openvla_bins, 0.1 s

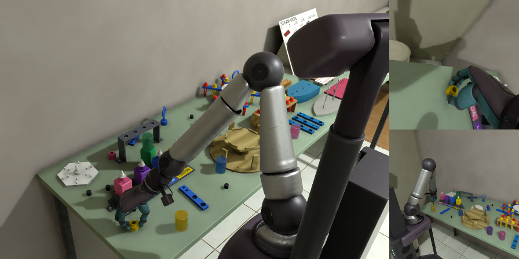R -181 282 1108, -5 83 56, -97 8 -21, 23, tips 15 28 124, 24 65 125, 6 65 125, -10 41 64, -22 40 57. Base. Camera 880, 5 -83 -56

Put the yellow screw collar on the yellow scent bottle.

128 122 124 128 128 128 20 128 128 128 128 128 128 128 128 128 128 128 126 128 129 127 128 128 128
